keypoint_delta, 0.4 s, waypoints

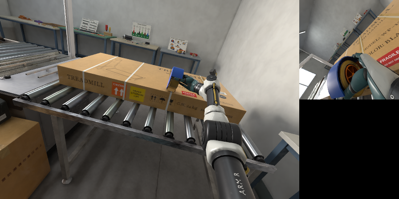R 209 231 772, -94 2 34, 34 9 94, 96, tips 18 -18 119, 23 115 118, 6 118 118, -12 123 112, -28 112 97. Base. Head -42 16. Camera 384, 9 47 88, 98 -19 0

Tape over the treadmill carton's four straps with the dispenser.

R501508504500498501500505500t502529507i498480506m499489502r499492504l500500500 B492510500 E500500
